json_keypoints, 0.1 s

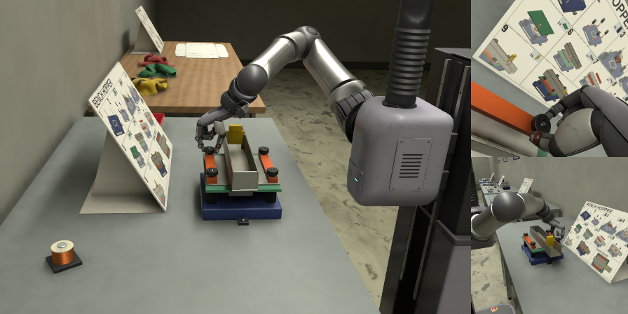R 432 -177 109, -2 0 -100, 95 -32 -2, 9, tips 14 25 104, 13 55 104, 6 37 59, -8 34 52. Base. Camera 480 878 522, -10 -92 -38, -100 9 4
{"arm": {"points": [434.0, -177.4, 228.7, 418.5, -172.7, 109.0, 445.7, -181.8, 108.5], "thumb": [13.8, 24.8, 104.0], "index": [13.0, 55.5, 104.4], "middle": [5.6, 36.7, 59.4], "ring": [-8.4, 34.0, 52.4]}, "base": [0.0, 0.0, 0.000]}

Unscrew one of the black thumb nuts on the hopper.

{"arm": {"points": [434.6, -177.1, 229.2, 424.4, -179.9, 109.3, 443.5, -174.1, 109.2], "thumb": [16.8, 58.8, 87.0], "index": [19.0, 22.5, 87.4], "middle": [5.6, 36.7, 57.0], "ring": [-8.4, 34.0, 50.9]}, "base": [-0.2, -0.1, 0.000]}
